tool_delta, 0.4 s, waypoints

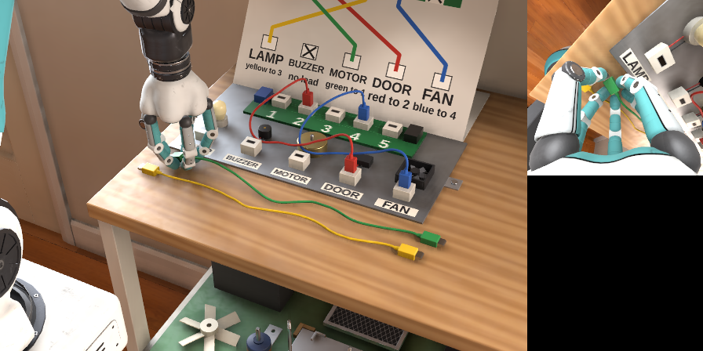R -158 742 994, 0 100 -1, 85 -1 -52, 31, tips 0 -33 146, 15 -4 149, 11 15 147, -11 15 147, -15 -4 149. Base. Camera 1583, -3 62 78, 100 4 0

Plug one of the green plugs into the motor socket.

R498534477493499550501t500500500i497501499m500500500r500500500l503500499 B500500500
